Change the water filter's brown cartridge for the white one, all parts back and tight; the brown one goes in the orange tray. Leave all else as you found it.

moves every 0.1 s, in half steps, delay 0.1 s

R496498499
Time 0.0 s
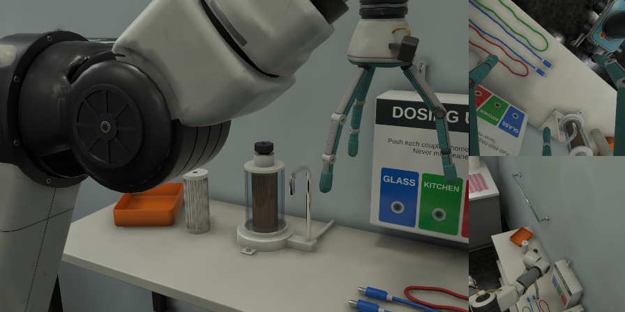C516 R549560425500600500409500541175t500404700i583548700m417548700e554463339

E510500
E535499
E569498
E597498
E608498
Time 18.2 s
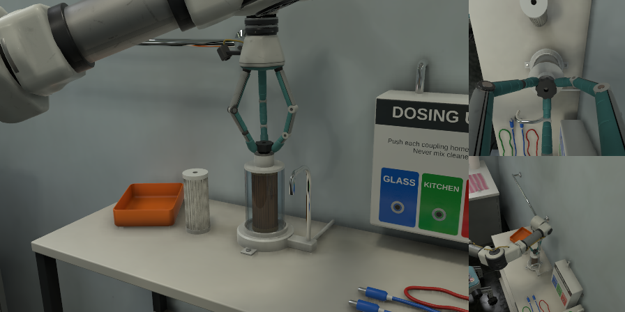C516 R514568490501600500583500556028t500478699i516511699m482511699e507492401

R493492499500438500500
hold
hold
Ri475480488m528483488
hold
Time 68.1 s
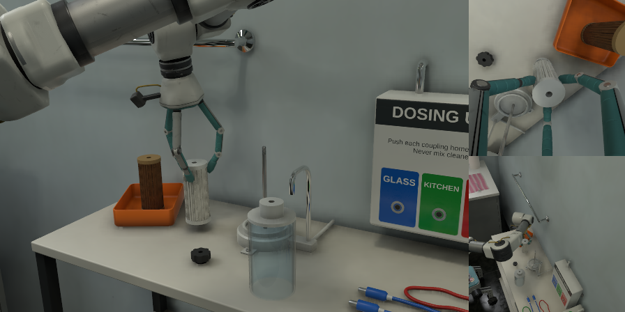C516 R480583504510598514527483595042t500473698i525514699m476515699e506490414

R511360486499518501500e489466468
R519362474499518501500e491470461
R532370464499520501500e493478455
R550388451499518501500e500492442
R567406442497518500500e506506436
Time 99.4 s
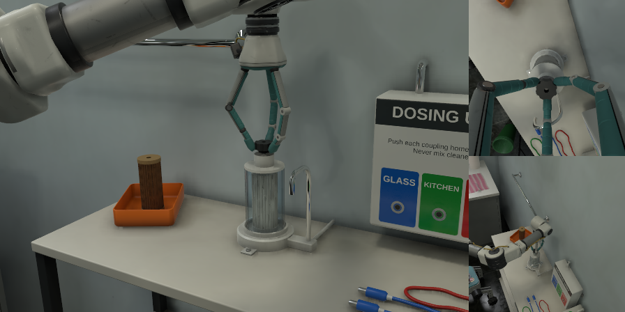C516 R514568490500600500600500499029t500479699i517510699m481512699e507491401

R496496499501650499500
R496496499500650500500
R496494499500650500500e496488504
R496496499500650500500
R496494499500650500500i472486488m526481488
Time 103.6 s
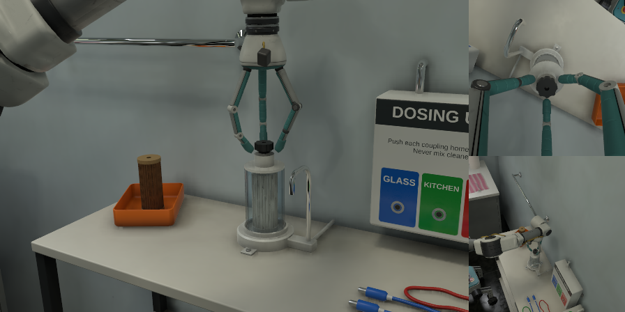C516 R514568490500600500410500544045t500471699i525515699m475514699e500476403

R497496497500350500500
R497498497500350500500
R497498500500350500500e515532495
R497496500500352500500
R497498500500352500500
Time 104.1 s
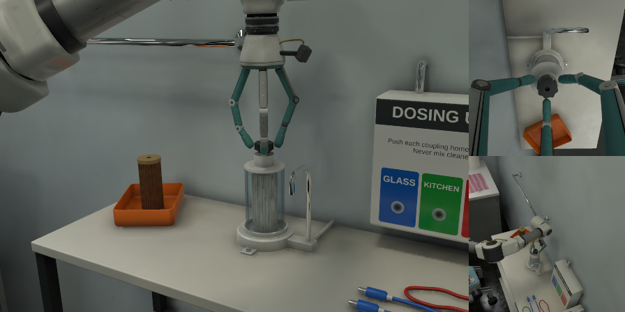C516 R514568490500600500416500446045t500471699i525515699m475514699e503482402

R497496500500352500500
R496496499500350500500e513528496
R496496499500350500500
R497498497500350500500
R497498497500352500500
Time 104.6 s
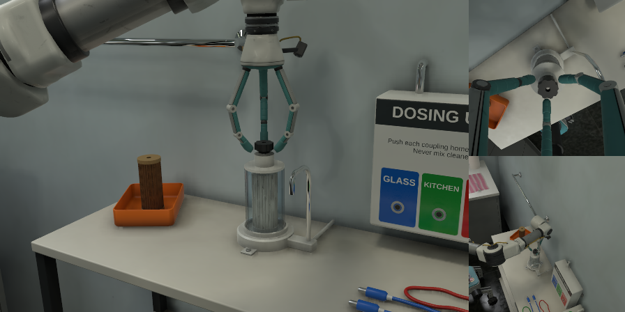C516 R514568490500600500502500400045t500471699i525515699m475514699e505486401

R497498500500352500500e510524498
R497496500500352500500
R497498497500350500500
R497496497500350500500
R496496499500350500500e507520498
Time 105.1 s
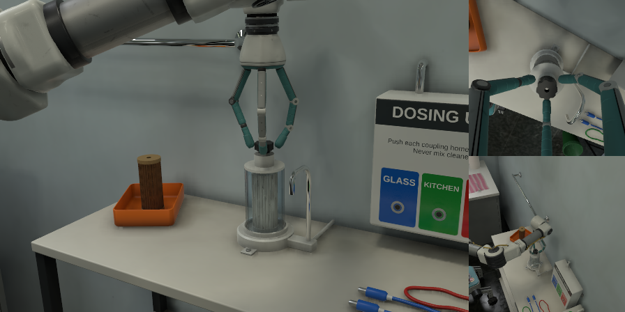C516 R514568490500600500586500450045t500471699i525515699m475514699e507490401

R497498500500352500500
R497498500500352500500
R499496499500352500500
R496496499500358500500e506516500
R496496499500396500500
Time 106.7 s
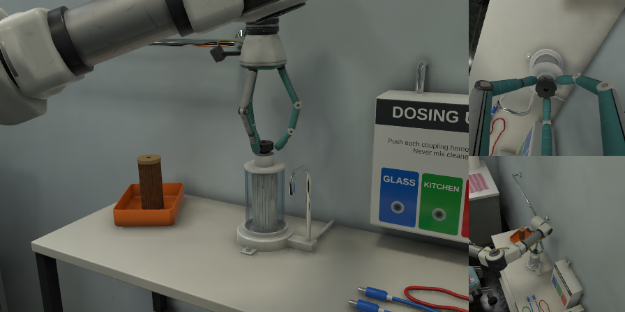C516 R514568490500600500558500582037t500475699i522512699m478512699e508494401

Rt500505500i496498500
R497496500500506500500t500499500i496498500m499500500
R497498500500544500500t500504499i496498499m504497499
R497498500500588500500t500513496i486492495m515491495e500500503
R499498499500624500500t500518495i481490493m521488493
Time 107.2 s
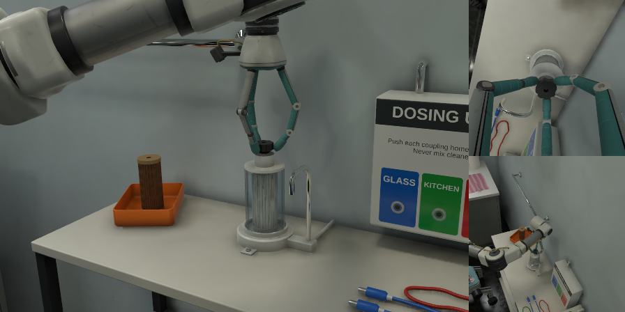C516 R514568490500600500567500574032t500477700i519510700m480512699e508494401

R499496499500640500500i481490493m519488493
R497496500501646499500
R497496500501648499500i480491493e497492503
R497496500501650499500m518487493
R497496500500650500500
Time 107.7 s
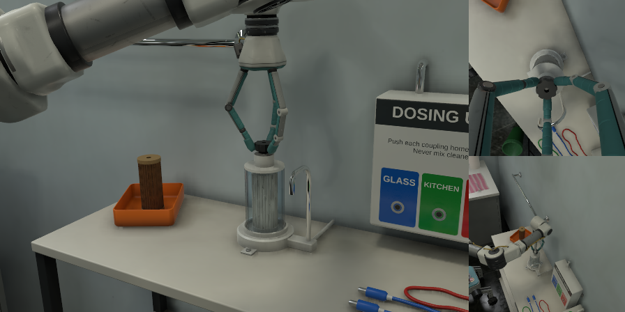C516 R514569490500600500599500489029t500479699i518510699m481512699e507491401

R497496500500650500500
R497496500500650500500e496490504
R496496499500650500500i480489492m519486492
R496496499500650500500
R496496499501648499500t500516495i478488492m521485492
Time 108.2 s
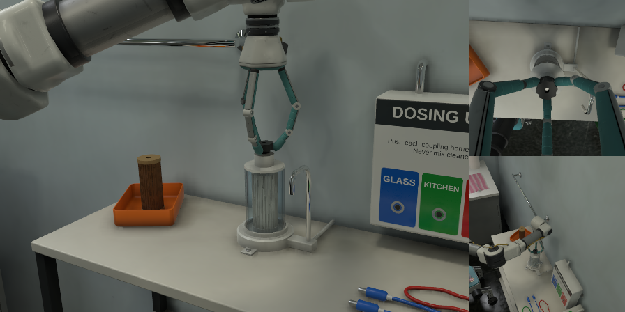C516 R514569490500600500542500409029t500480699i518510699m481512699e506489401

R496496499501648499500e494486503
R496496499501648499500t500518494i475487490m523483490
R496496501500650500500t500521493i472485488m525481489
R496496501500650500500m526481489e493484507
R496496501500650500500
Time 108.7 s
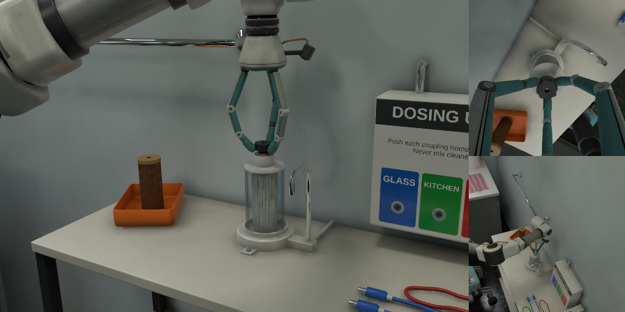C516 R514569490500600500445500417029t500480699i518510699m482512699e504484401

R496496501500650500500
R496496501501650499500
R496496501501650499500e489480506
R496496501501650499500
R496496501500648500500i471487488m524481489
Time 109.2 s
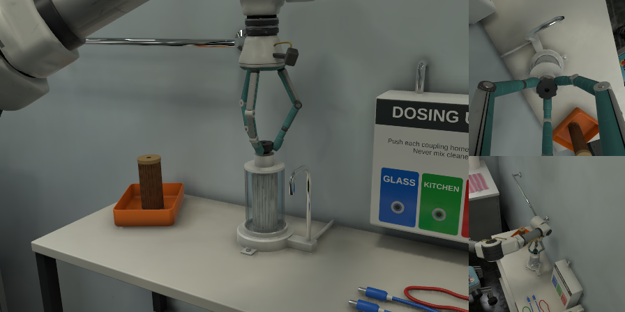C516 R514569490500600500400500504028t500480699i518510699m482511699e502479403

R496496501500648500500
R496496501500648500500e485474510
R499496501501650499500
R499496501501650499500
R499496501501642499500
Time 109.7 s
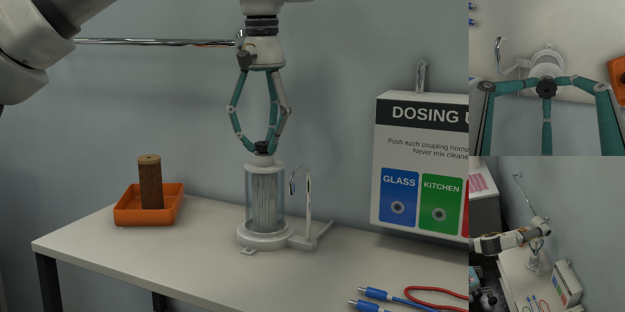C516 R514569490500600500451500587028t500479699i518510699m482511699e498473404

R499496501501604499500
R499496501501560499500
hold
hold
hold
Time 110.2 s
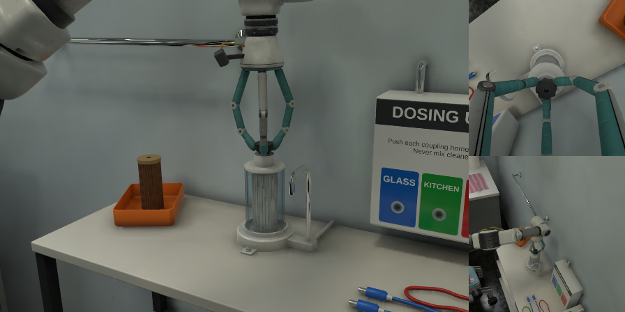C516 R514569490500600500505500600028t500479699i517510699m481510699e494468407

R499496501500500500500
Rt500516495i479490492m519487492
Rt500506499i493497498m507495498
R499494501t500499500i501500500m499500500
Rt500499500i501501500m499501500
R499494499500492500500t500499500i501501500m498501500e510514496
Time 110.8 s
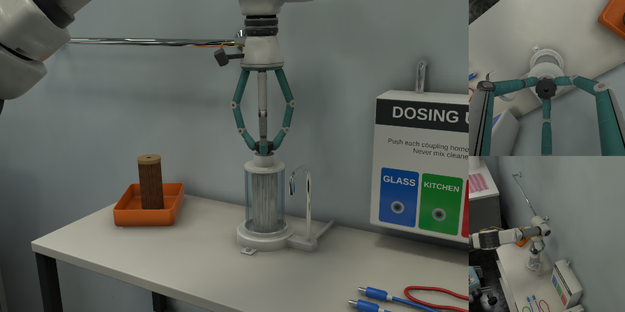C516 R514569490500600500506500600031t500477700i519510699m481511699e494468407

R499496499500454500500t500499500i501502500m498501500
R497496497500410500500t500495500i505504500m495503500
R497498497500376500500t500494499
R496498499500360500500t500496500i504502500
R496498499500354500500t500499500i502501500m499501500e528544488
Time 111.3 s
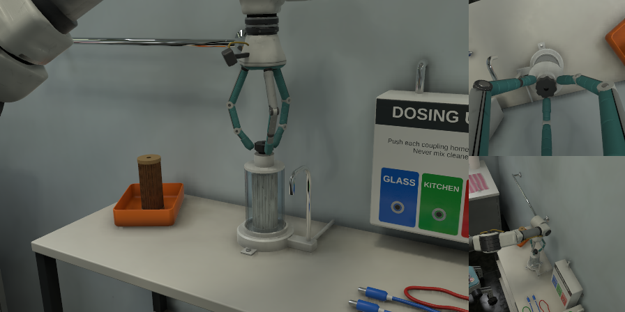C516 R514568490500600500469500595043t500471699i523514699m476513699e497471405

R497498497500352500500
R499496499500350500500
R499496499500350500500
R497496500499350499500e520536497
R497498500499352499500
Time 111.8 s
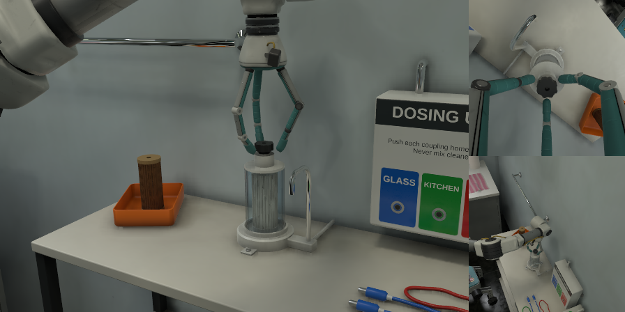C516 R514568490500600500403500524045t500470699i525515699m475514699e501478403

R496498499500352500500
R497498497500352500500
R497496497500350500500
R499496499500350500500e514530497
R497496500500350500500
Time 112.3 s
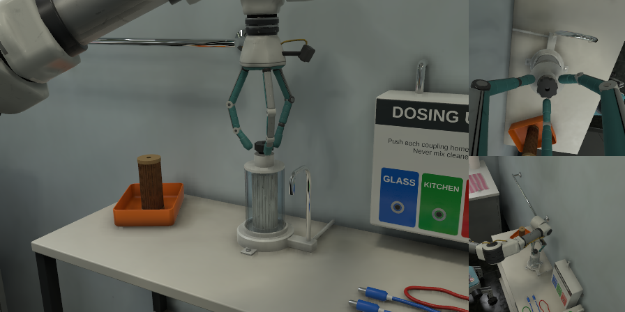C516 R514568490500600500422500437045t500470699i525515699m475514699e504483402

R496498499500352500500
R496498499500352500500
R496498499500352500500e511528497
R496498499500350500500
R499498499500350500500
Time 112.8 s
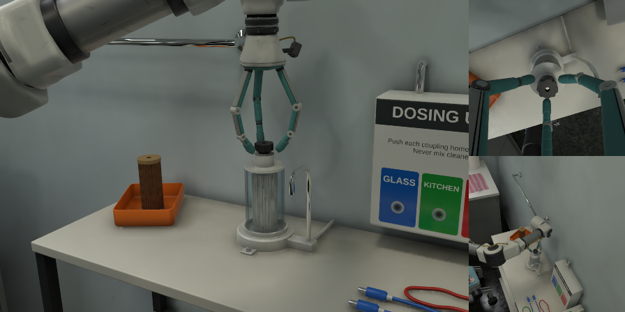C516 R514568490500600500523500403045t500470699i525515699m475514699e506487401

R499496499500350500500
R497496500500350500500
R496496499500352500500e508522500
R496498499500352500500
R497498497500352500500
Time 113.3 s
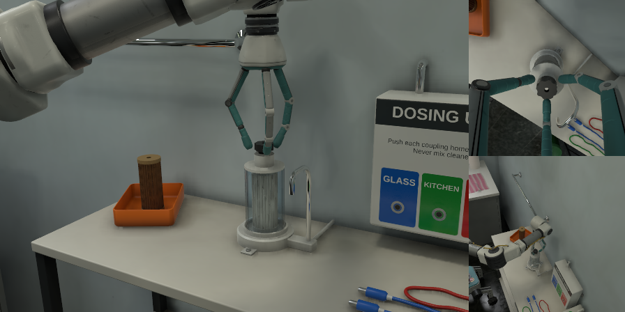C516 R514568490500600500592500460045t500470699i525515699m475514699e507491401

R499496499500350500500
R497496500500350500500e506518503
R497496500500358500500
R496498499500396500500
R497498497500440500500
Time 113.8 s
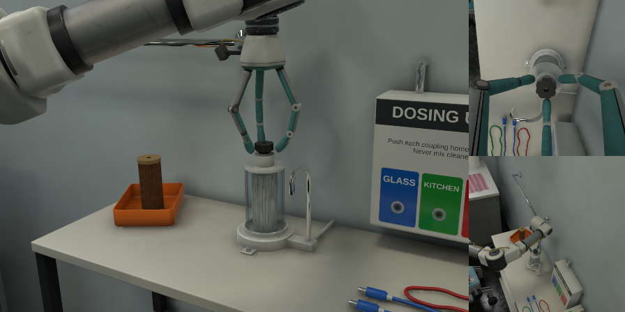C516 R514568490500600500576500565045t500470699i525515699m475514699e508494401

R497498497
hold
hold
hold
R496498499t500503500i498499500m502499500
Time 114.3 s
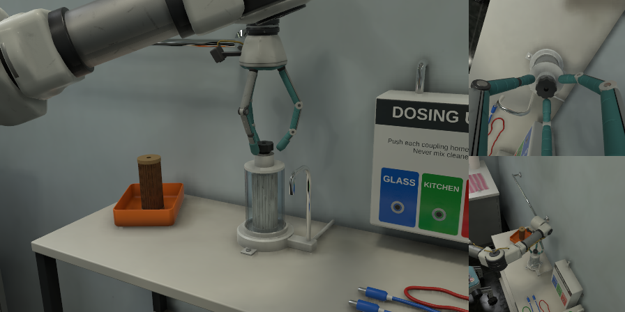C516 R514568490500600500557500582045t500470699i525515699m475514699e508494401

Rt500505500i496498500m504498500
Rt500505500
Rt500505500i496498500m504498500
R497498500t500505500i496498500m504498500
R497498500500508500500t500505500i496498500m504498500
R497498500500546500500t500499500i496497500m500500501
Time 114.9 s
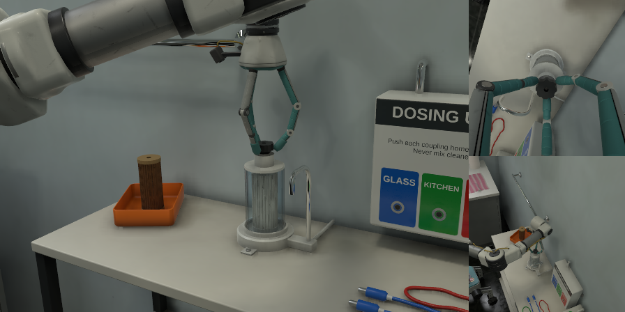C516 R514568490500600500557500582034t500477700i520512699m480512699e508494401

R497498500500588500500t500502500i500499500m501499500
R497498500500622500500t500510497i490495496m511493496e499496501
R497498500500640497500t500518494i481492493m520488492
R496496499501646499500t500518494i479491493m520486492
R496496499501648499500m519485493e497492500
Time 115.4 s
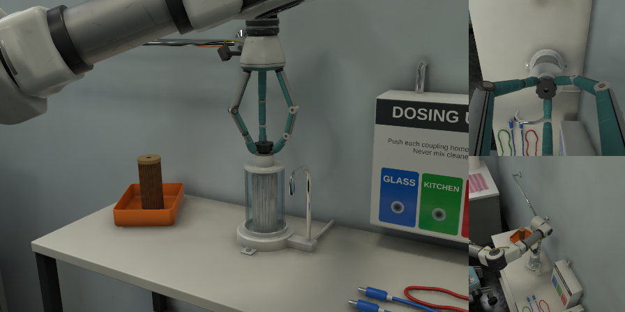C516 R514569490500600500592500539030t500478699i518509699m482513699e508493401

R497496497500650500500t500516495m518484492
R499496499500650500500m518483492
R496496499500650500500e497492503
R496496499501650499500
R496496499501648499500
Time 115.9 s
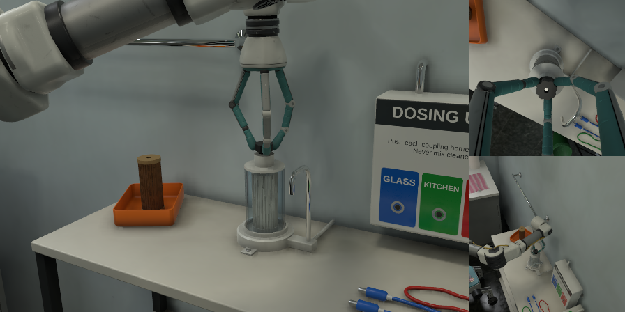C516 R514569490500600500581500442030t500479699i518510699m481513699e507490401

R496496499500648500500t500517495i478489492m521481491
R494496500500648500500t500520493i475488490m523479489e496490504
R494496500500650500500t500522493i472486489m526478488
R494496500501650499500m526477488
R494496500501650499500
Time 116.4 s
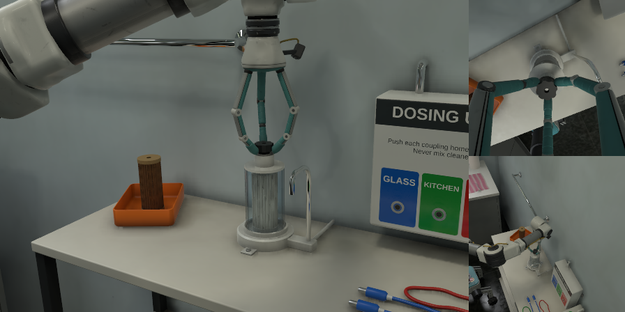C516 R515569490500600500493500400029t500479699i517511699m482513699e505487401

R494496500501650499500m525477488e493484504
R496496501501650499500
R496496501500650500500
R494496503500650500500
R497496503501650499500e490482507
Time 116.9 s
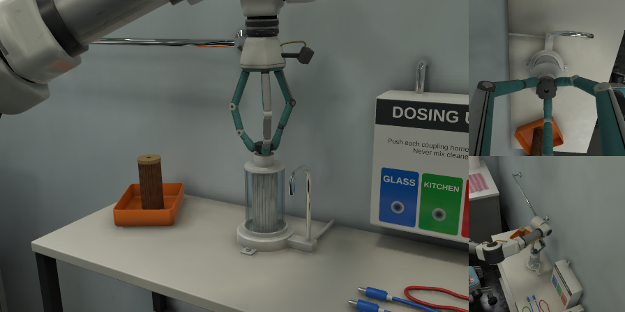C516 R514569490500600499411500454029t500479699i517511699m482513699e503482402

R497496503501648499500i472487489m525476488
R497496503501648499500
R497496503501648499500
R497496503501650499500
R500496503501650499500e483474512
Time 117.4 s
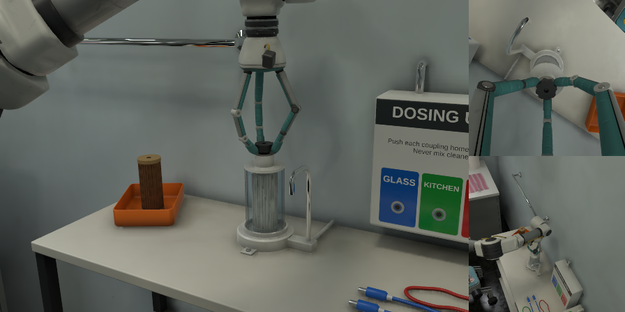C516 R514569490500600499410500543029t500479699i517511699m481512699e500477403

R500496503501650499500
R500496503501642499500
R501496501501604499500
R500496500501560499500
Ri474487489m525477487
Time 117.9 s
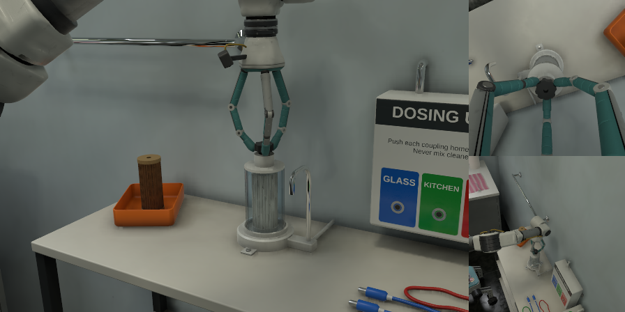C516 R514569490500600500493500600029t500478699i516510699m481511699e496470406

hold
hold
R501496499500500500500
hold
hold
R501494499t500517495i481490493m520483492
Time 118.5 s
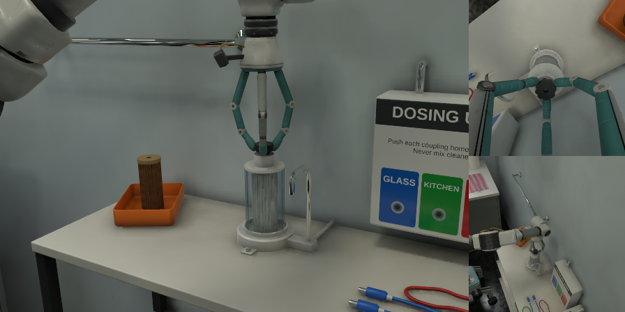C516 R514569490500600500505500600029t500478699i516511699m480511699e495469406

Rt500506499i493496498m507494498
Rt500499500i501500500m499500500
R500494500501492499500t500499500i501501500m499501500
R500494500500454500500t500499500i501501500m498501500
R499496499500408500500t500498500i501501500m498501500e522532491
R499498499500374500500t500495500i505503500m495502500
R499498499500356500500t500494500i507503500m496502500
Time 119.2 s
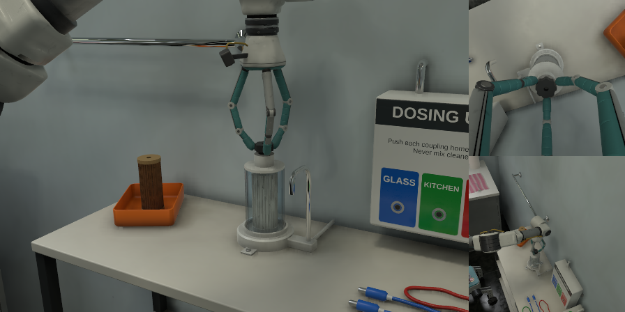C516 R514569490500600500477500597036t500475700i519513700m478513700e496470405

R497498497500352500500t500497500i505502500
R496496499500350500500e525542491
R496496499499350499500
R497496500500348500500
R497496500500348500500
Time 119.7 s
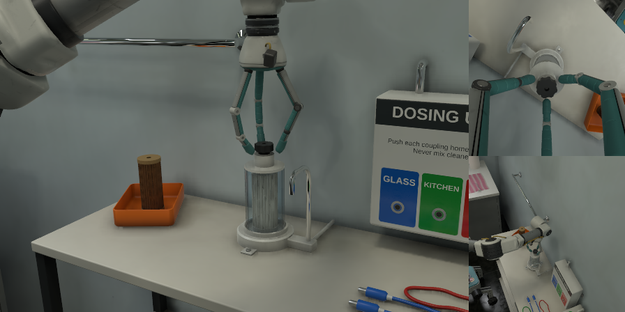C516 R514569490500600500405500532046t500470700i525515700m474514700e501478403

R496498499500348500500
R496498499500350500500e517534494
R497498500500350500500
R499498499500350500500
R499496499500348500500
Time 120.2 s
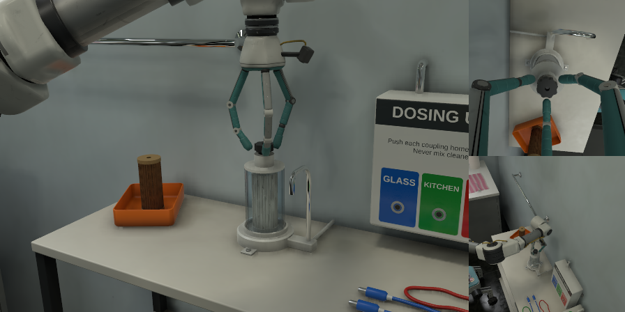C516 R514569490500600500425500434046t500470700i525515700m474514700e504483402

R497496497500348500500e513528496
R496496499500348500500
R496498499500350500500
R496498499500350500500
R496496499500348500500e510524496
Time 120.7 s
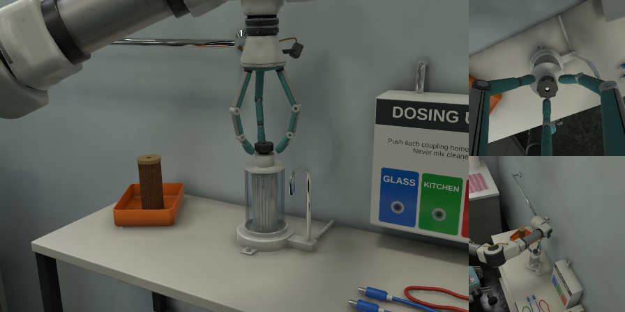C516 R514569490500600499508499400046t500470700i525515700m474514700e506487402

R497496500500348500500
R499498499500348500500
R499498499500348500500
R496498499500348500500e507520498
R496498499500356500500
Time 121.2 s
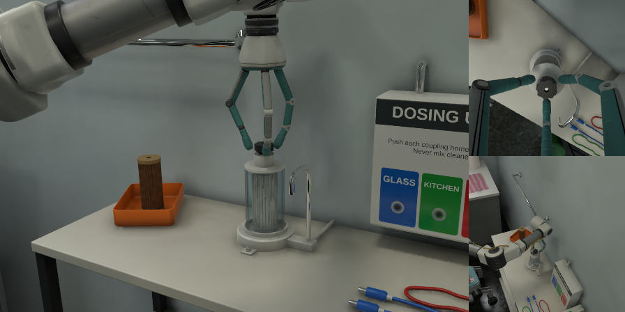C516 R514569490500600500594500466046t500470700i525515700m474514700e507491401

R499498499500396500500
R499496499500440500500
hold
R496496499
hold
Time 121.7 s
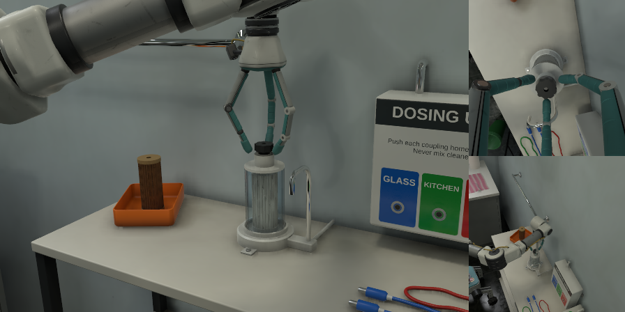C516 R514569490500600500598500521046t500470700i525515700m474514700e508492401

hold
R496498499t500503500i498498500m503499500
Rt500506500i496497500m505497500
Ri496497500
Rt500506500i496497500m505497500
Rt500506500i496498500m505497500
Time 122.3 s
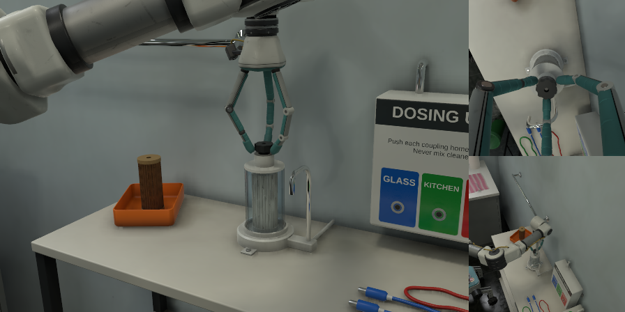C516 R514569490500600500598500522035t500476700i521512700m479512700e508492401

R497498500500506500500t500501500i495498500m501500500
R497498500500542500500i495498500
R497498500500582500500t500511496i489493496m513492495e501504501
R499498499500614500500t500529489i469482486m535479484
R497498497500628500500t500538484i459477478m545472476
